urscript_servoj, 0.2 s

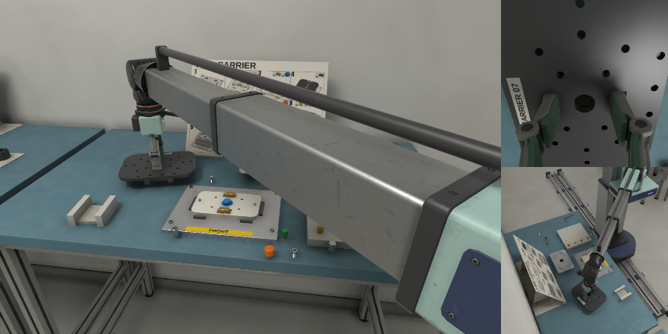R joints 48 90 281 278 0 -90 116, 736 -754 898, 0 0 -100, -28 96 0, 49. Torso joints 630. Base. Camera 385 -22 1279, 12 -88 -46, -99 -14 0
servoj([0.8314, 1.5764, 0.281, 0.278, -0.0028, -1.5767, 2.0234])
rq_move(125)
set_torso([0.630])
set_base([0.000, 0.000, 0.0000])

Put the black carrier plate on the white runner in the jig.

servoj([0.8314, 1.5834, 0.281, 0.278, -0.0029, -1.5834, 2.0232])
rq_move(153)
